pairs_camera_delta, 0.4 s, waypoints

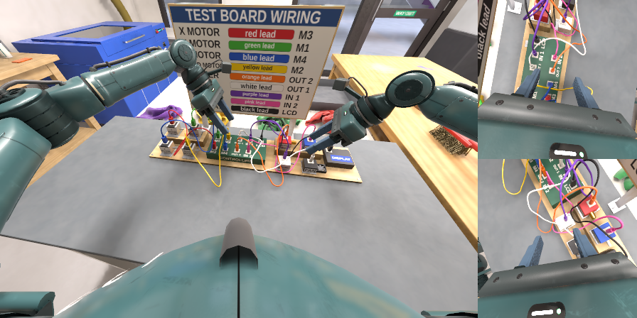R 210 -48 465, -51 40 76, 43 -65 63, 59. L -37 -113 519, 51 66 55, -19 71 -68, 65. Base. Head 0 47. Camera 464, 0 -68 -73

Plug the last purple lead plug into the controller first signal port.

R: position x=+26 y=+26 z=-40 rotation rx=-1.8 ry=+1.8 rz=-2.3 grip=+31 | L: position x=-80 y=+55 z=-68 rotation rx=+0.4 ry=-1.7 rz=+1.8 grip=+25 | head pan=+0.1 tilt=+0.0
